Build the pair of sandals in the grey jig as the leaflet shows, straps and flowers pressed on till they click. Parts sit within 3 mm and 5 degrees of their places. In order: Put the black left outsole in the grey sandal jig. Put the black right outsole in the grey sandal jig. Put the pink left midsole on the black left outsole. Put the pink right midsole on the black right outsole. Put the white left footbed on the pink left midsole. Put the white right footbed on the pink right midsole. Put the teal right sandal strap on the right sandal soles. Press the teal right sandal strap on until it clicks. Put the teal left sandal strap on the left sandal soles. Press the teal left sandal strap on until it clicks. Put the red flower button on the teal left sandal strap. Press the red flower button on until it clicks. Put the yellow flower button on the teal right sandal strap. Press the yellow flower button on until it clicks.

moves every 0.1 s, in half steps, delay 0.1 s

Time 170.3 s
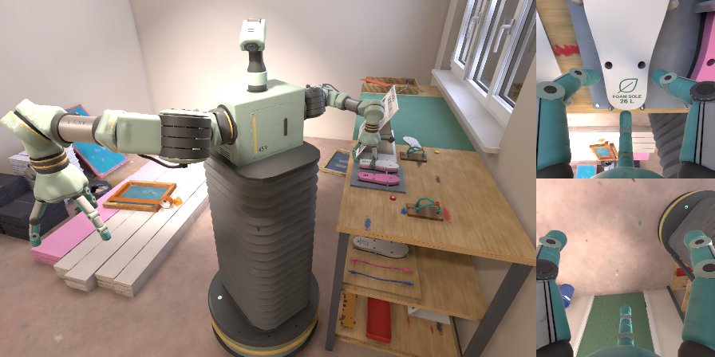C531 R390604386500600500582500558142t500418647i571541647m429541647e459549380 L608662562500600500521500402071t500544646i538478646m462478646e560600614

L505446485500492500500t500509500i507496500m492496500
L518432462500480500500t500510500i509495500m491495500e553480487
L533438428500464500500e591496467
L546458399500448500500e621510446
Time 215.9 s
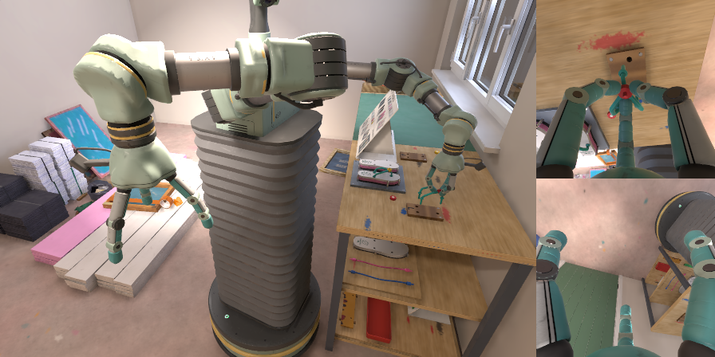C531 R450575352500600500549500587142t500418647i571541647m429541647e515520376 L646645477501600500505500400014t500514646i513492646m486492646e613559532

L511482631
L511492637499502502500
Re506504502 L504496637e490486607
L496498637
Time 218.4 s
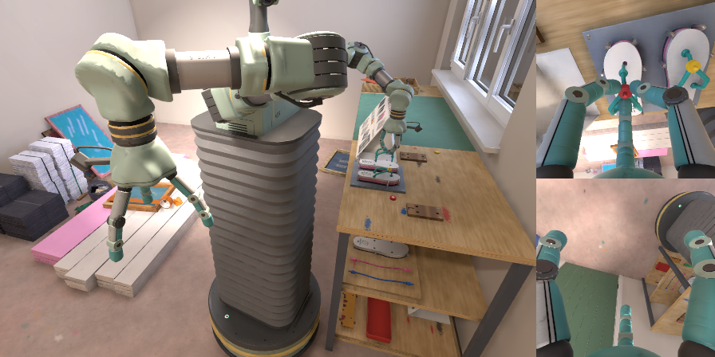C531 R450575352500600500549500587142t500418647i571541647m429541647e515520376 L630645554500600500503500400014t500514646i513493646m487492646e591553603

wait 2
L496498501
L496504501499502502500
L496508501501502504500
L498510499502502507500
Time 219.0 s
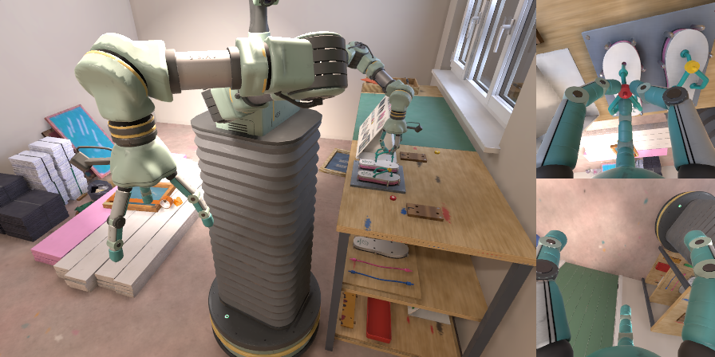C531 R450575352500600500549500587142t500418647i571541647m429541647e515520376 L630645553500600500503500400014t500514646i513493646m487492646e591553603

L498510499
L498510499
L497512501
L497510501
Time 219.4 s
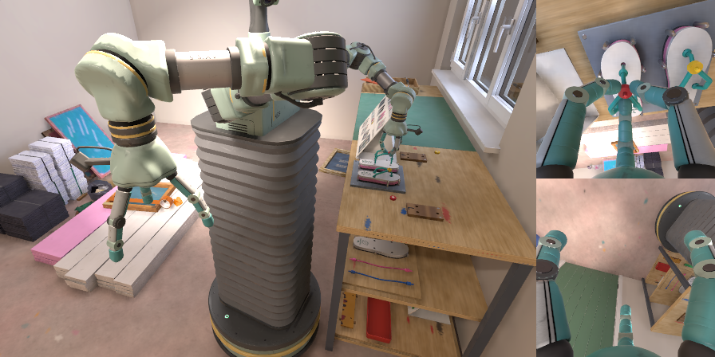C531 R450575352500600500549500587142t500418647i571541647m429541647e515520376 L629647553496600501502501400014t500514646i513493646m487492646e592554601

L497510501i488508493m512508493
L498510499
L498512499
L498512499
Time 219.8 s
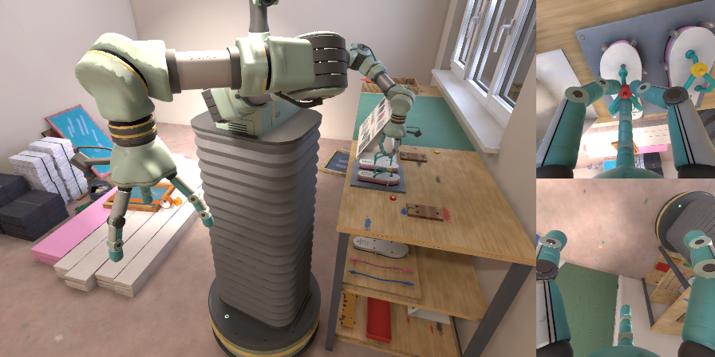C531 R450575352500600500549500587142t500418647i571541647m429541647e515520376 L629650553496600501502501400014t500514646i513492646m487492646e593555600

L497512501
L497510501
L498510499
L498510499
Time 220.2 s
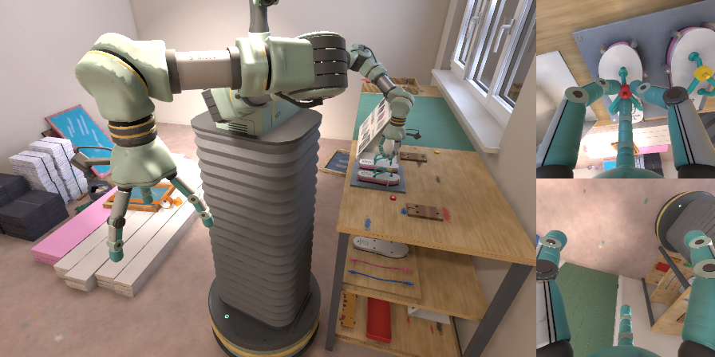C531 R450575352500600500549500587142t500418647i571541647m429541647e515520376 L629652553496600501502501400014t500514646i513492646m486492646e593556599

L498508499
L497504501
hold
hold
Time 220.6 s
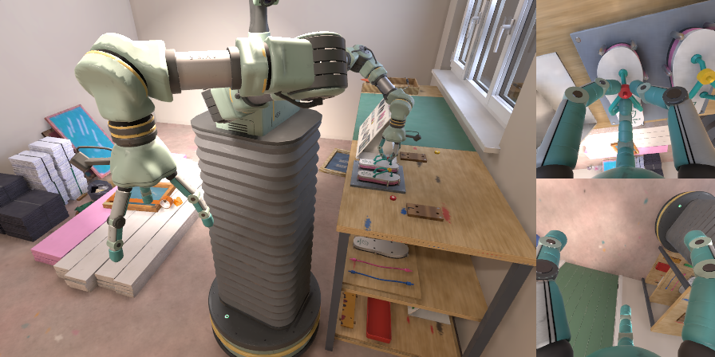C531 R450575352500600500549500587142t500418647i571541647m429541647e515520376 L629654553496600501502501400014t500514646i513492646m487492646e594556599

hold
hold
Lt500494498i494505497m507504497
Lt500499500i499500500m501500500
Lt500501500i501499500m499499500
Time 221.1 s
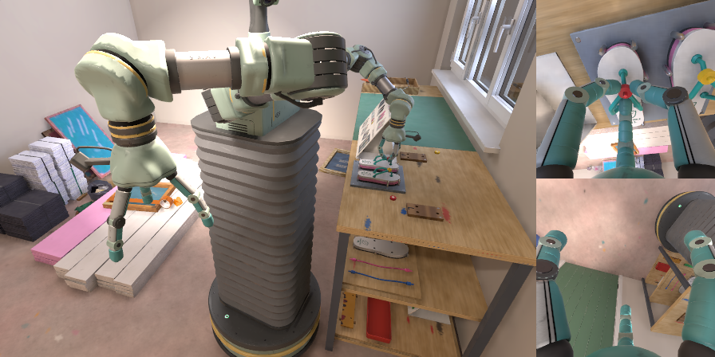C531 R450575352500600500549500587142t500418647i571541647m429541647e515520376 L629654553496600501502501400015t500515647i514492646m486492647e594556599

Lt500502499i502499499m498499499
Lt500504499i503499499m497498499
Li503498500m497498500
Lt500503500i502499500m497499500
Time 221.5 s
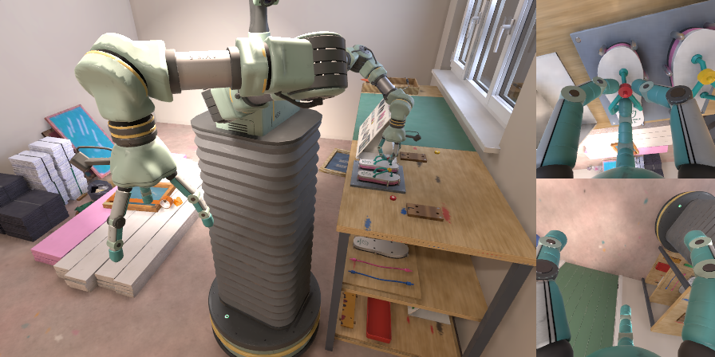C531 R450575352500600500549500587142t500418647i571541647m429541647e515520376 L629654553496600501502501400021t500518646i516491646m484490646e594556599

Lt500502500
Li501500500m499500500
Li501499501
L499492502t500501501
L499486502498500495500
L499480502496500492500t500501500
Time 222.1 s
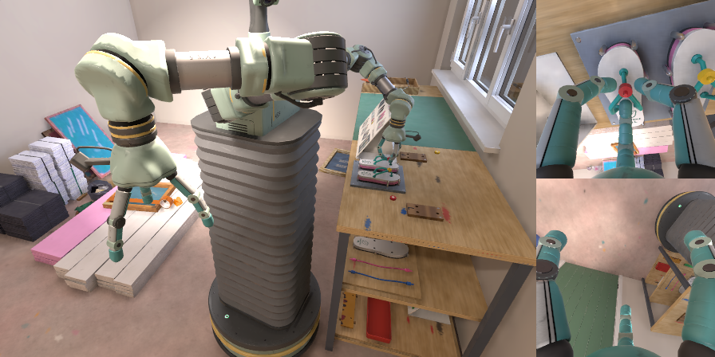C531 R450575352500600500549500587142t500418647i571541647m429541647e515520376 L629654553496600501502501400027t500521647i518489647m482489646e594556599

L497480501
L499482502t500491500i493505500m506504501
Lt500497499i496503498m503502499
L500492500t500487494i483510491m516509491
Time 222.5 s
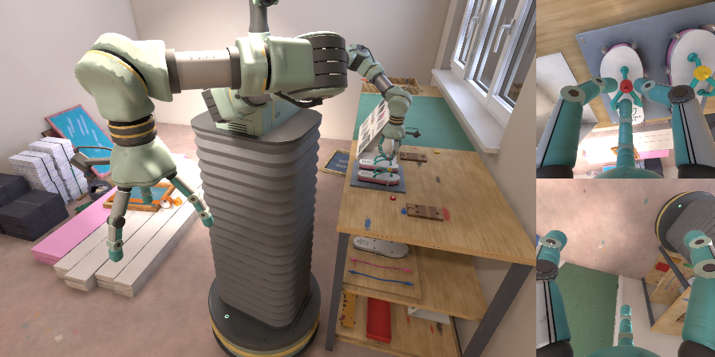C531 R450575352500600500549500587142t500418647i571541647m429541647e515520376 L630651554500600500502500400020t500517647i516491647m484491647e592556601

L498494499t500495500i496502500m505502500
Lt500499502m500500503
Lt500501503i502498504m497498504
L497502501t500496498i495503497m505503497
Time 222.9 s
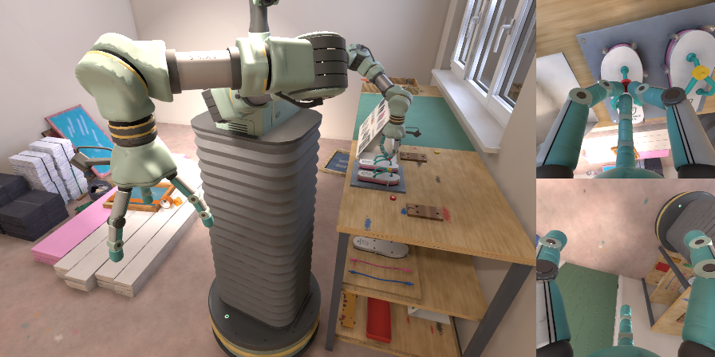C531 R450575352500600500549500587142t500418647i571541647m429541647e515520376 L630650553500600500502500400008t500512646i510494646m489494646e592555601

L497508501t500483491i480512486m521512486
L497516501t500496498i495503497m506504497
L498518499t500495498i493504497m507504497
L497520501t500500501i499500500m501500500
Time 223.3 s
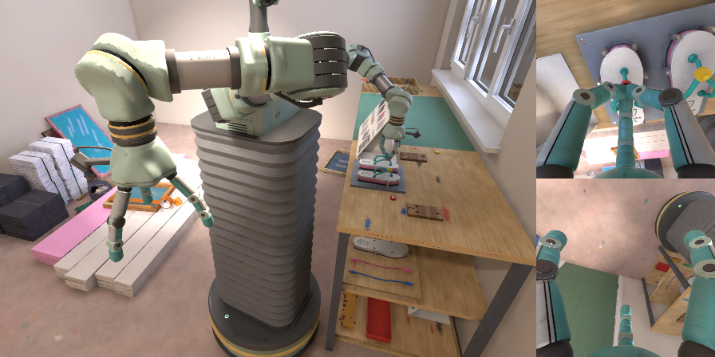C531 R450575352500600500549500587142t500418647i571541647m429541647e515520376 L630652553500600499502499400000t500507644i505498643m495497643e592556601

L495524502
L494530504
L494536504t500499500
L494540506
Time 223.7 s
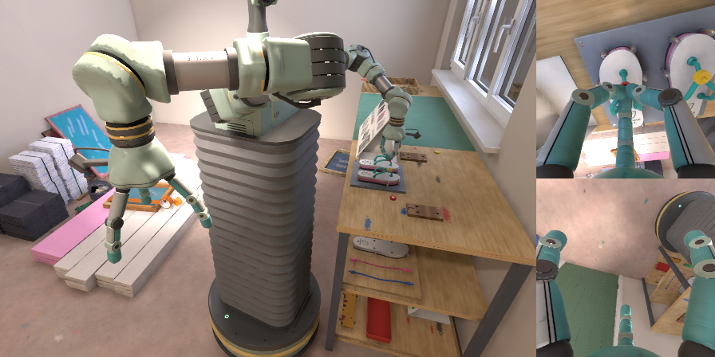C531 R450575352500600500549500587142t500418647i571541647m429541647e515520376 L630652553501600499502499400000t500507644i505497642m495496643e593556600

L494544506
L493546508
L494546511503500503500
L494544511
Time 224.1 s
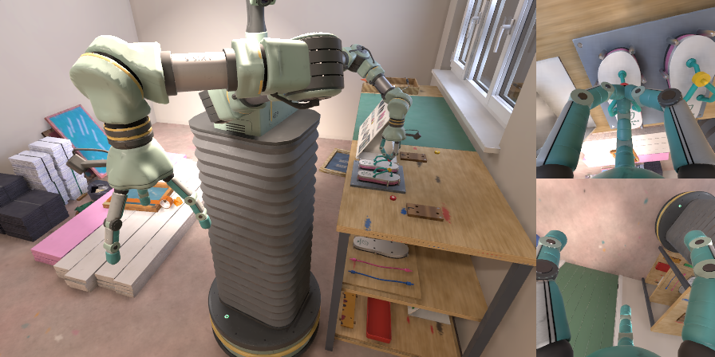C531 R449576351500600500549500587142t500418647i571541647m429541647e515520376 L630653552501600499502499400000t500505643i505495642m495494643e593557600

hold
hold
hold
L494516511t500501501i499501501m501502501
L494492511t500501500i499500500m501500500
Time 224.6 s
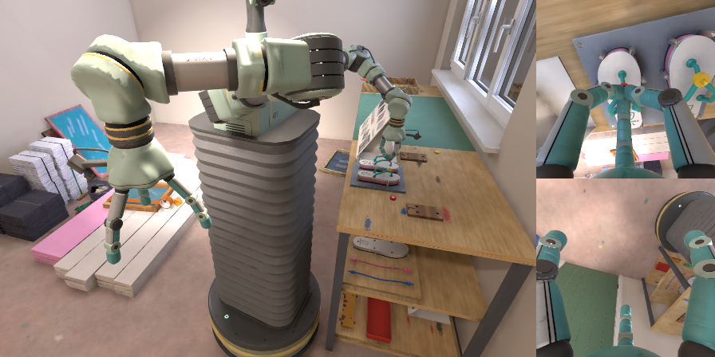C531 R449576352500600500549500587142t500418647i571541647m429541647e516521377 L630653552501600499502499400000t500505643i505495642m495494642e593557599

L494486511t500501500i501499500m499499500
L495482507t500502500i503498500m497498500
L494474504t500503500i504497500m496497500
L493464502t500511501i509495501m491495501
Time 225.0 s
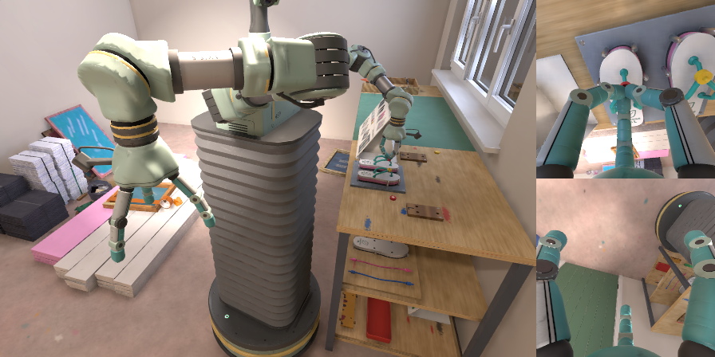C531 R451575352500600500549500587142t500418647i571541647m429541647e515520376 L630652553499600500502500400000t500507643i506495643m493494643e592556601

L494458500t500515503i512494503m488495503
L498460499t500514502i512495503m489496503
L500472500t500508502i508497503m492498503
Lt500504501i505498502
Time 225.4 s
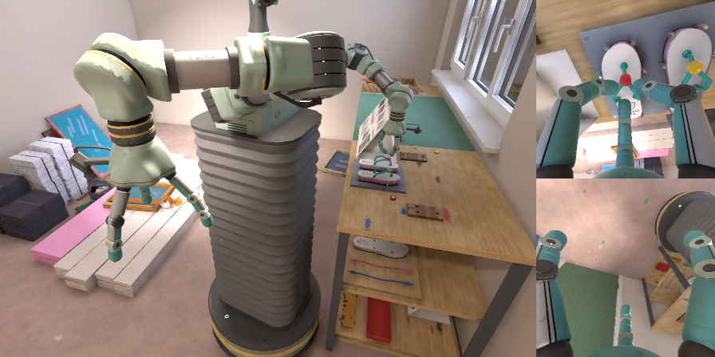C531 R450575352500600500549500587142t500418647i571541647m429541647e515520376 L629646553500600500502500400026t500521645i517489645m482489645e591554603

Lt500502501
Lm499499500
Lm499499500
hold
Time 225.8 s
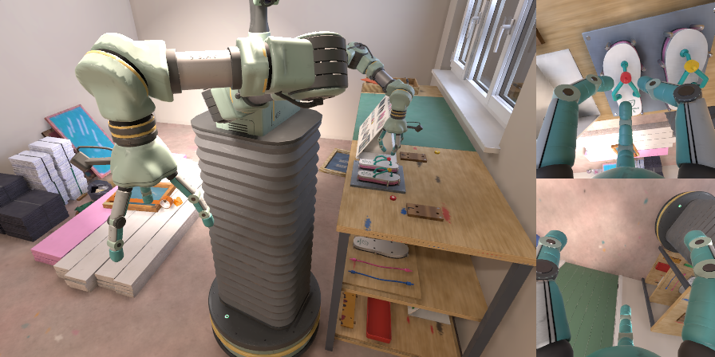C531 R450575352500600500549500587142t500418647i571541647m429541647e515520376 L630644554500600500502500400034t500525647i522487647m478487647e590554603

Lt500503501i503498501m497498501
Lt500517504i515492504m486492504
Lt500534504i532482504m469482504
Lt500544501i541476500m459476500
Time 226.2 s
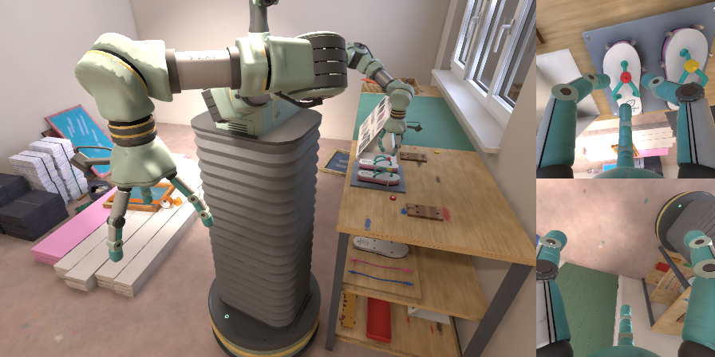C531 R450575352500600500549500587142t500418647i571541647m429541647e515520376 L630644554500600500502500400055t500536650i530483650m470482649e590554603

Lt500538497i535480496m465480496
Lt500523495m479488495
Lt500510497
hold
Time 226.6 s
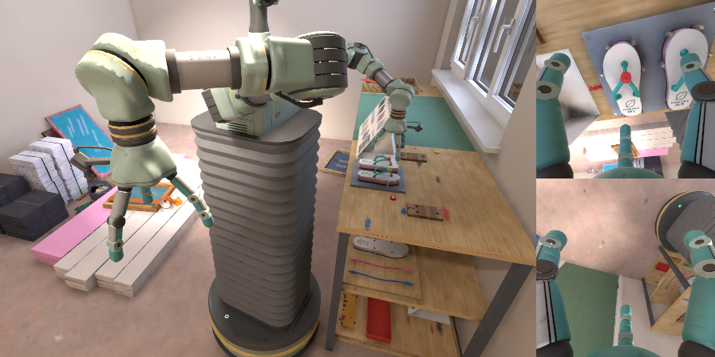C531 R450575352500600500549500587142t500418647i571541647m429541647e515520376 L630644554500600500502500400142t500580647i569460648m431460647e590554603

Lt500502499
hold
L495498490500502500500t500488500i493504500m507504500
L491498471500506500500t500487500i490506500m510506500
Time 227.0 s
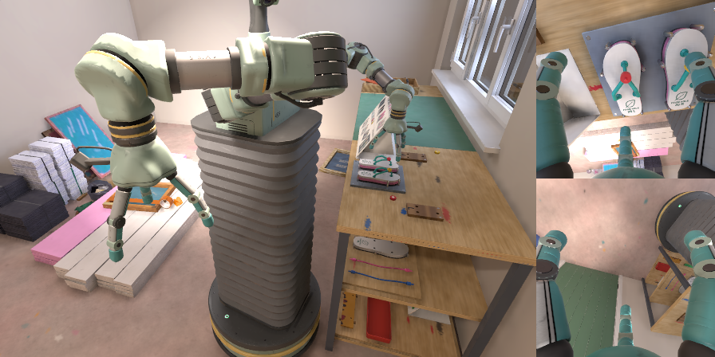C531 R450575352500600500549500587142t500418647i571541647m429541647e515520376 L630644554500600500502500400142t500582646i570460647m430459647e590554603

L486500444500510500500t500489500i491505500m509506500
L480502414500516500500t500493499i492505499m509505499
L476502389500520500500t500495499i491505499m509505499
L471502373498522499500t500495500i491505500m509505500e561496411
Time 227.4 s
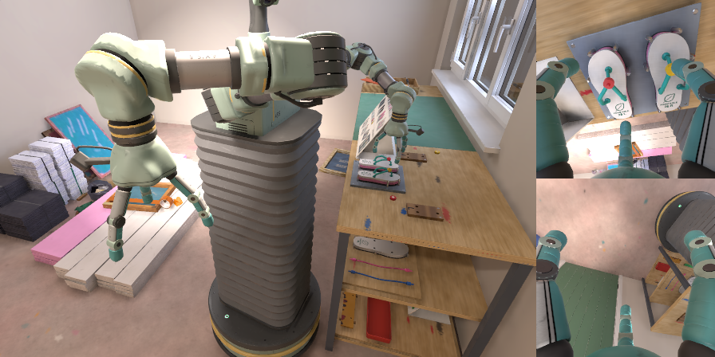C531 R450575352500600500549500587142t500418647i571541647m429541647e515520376 L628645544499600500496500400117t500566647i558467647m443467647e594554599

L470502368498522499500t500494500i490505500m510506500
L468504368498524499500t500493500i490506500m511506500
L468506368501524498500t500492500i490506500m510506500
L468510368501524498500t500492500i490506498m510506497
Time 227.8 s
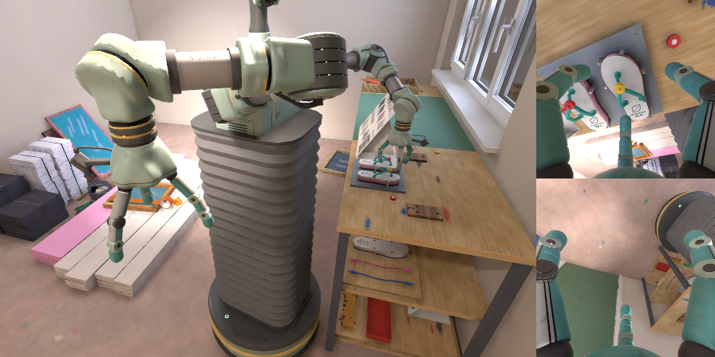C531 R450575352500600500549500587142t500418647i571541647m429541647e515520376 L623646522500600500483500402093t500559646i546474647m455474647e603554584

L472526382500520500500t500492500i490506494m510506493
L478550407498516499500t500492500i490506490m510506490
L485566440498510499500t500491500i489507488m511507489
L491564471498506499500t500488493i490506491m510506492
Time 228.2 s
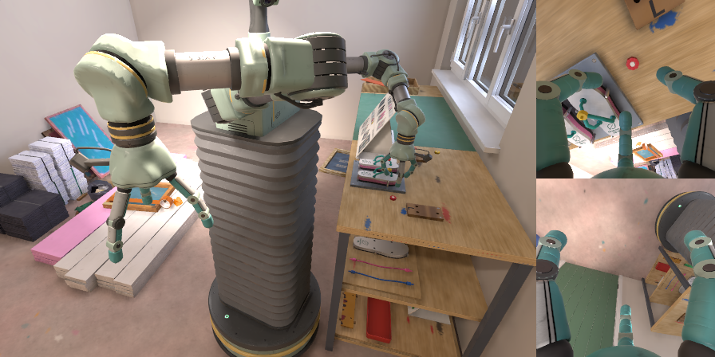C531 R450575352500600500549500587142t500418647i571541647m429541647e515520376 L619651503500600500472500404066t500548646i532482639m468482638e610557566

L497546490t500488490i495503496m504502496
L497524501t500488488i497501499m502501499
L499508502t500489492i497501500m503501500
Lt500492496
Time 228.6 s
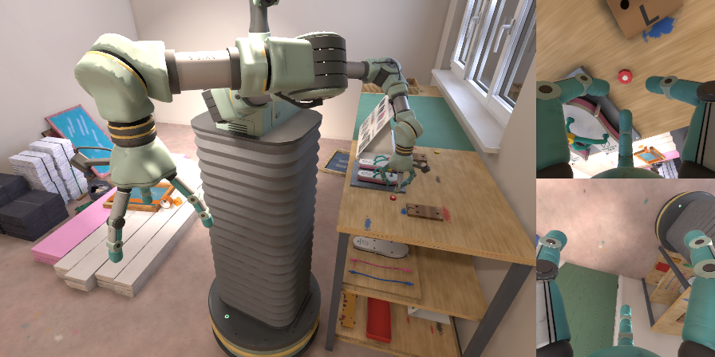C531 R450575352500600500549500587142t500418647i571541647m429541647e515520376 L619659501500600500470500405044t500533635i525486633m475486633e611563561

Lt500497502i493504497m507504497
Lt500506503i499501500m501501500
Lt500502499
Lt500497497
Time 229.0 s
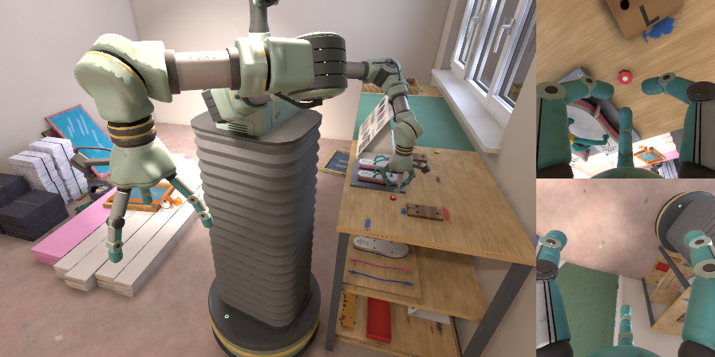C531 R450575352500600500549500587142t500418647i571541647m429541647e515520376 L619659500500600500470500405037t500531635i521488632m479488632e611563561

L499500504
L499512504
L499528504
L497546503
